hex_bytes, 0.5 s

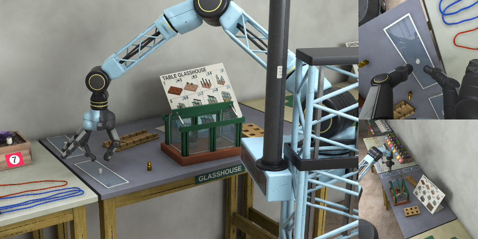R -287 720 1827, -4 100 -1, -99 -4 -9, 25, tips 0 -25 176, 30 122 159, 0 23 178, -30 125 157. Base. Camera 792, 0 31 95, 100 1 0

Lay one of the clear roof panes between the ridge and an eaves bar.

8077F296581B8047E4D63800800800800800800800800800800800800800800800
